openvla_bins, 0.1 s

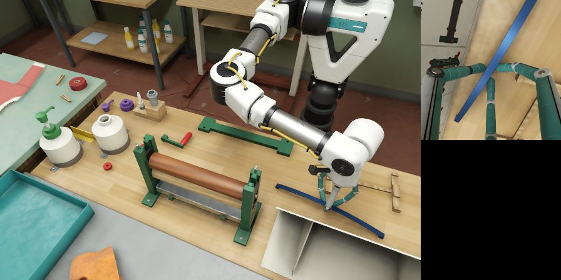R 357 193 870, 5 67 74, 55 -64 54, 22, tips 0 -17 200, 15 9 200, -15 9 200. Base. Camera 830, -5 -66 -75

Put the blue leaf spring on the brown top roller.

128 128 128 128 128 128 7 128 127 126 128 127 126 129 127 126 128 128 128
